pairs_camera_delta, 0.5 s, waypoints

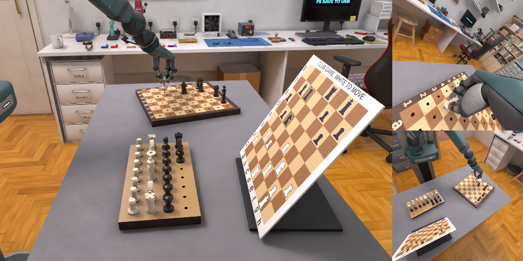R -116 -189 1129, 0 89 46, 78 -29 56, 6, tips 15 35 124, 24 57 126, 6 56 125. Camera 1274, 0 -89 -46

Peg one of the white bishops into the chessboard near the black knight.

position x=+1 y=+8 z=+2 grip=-6 thumb thumb_x=+1 thumb_y=+4 thumb_z=-1 index index_x=-1 index_y=-4 index_z=-2 middle middle_x=+0 middle_y=-1 middle_z=-1
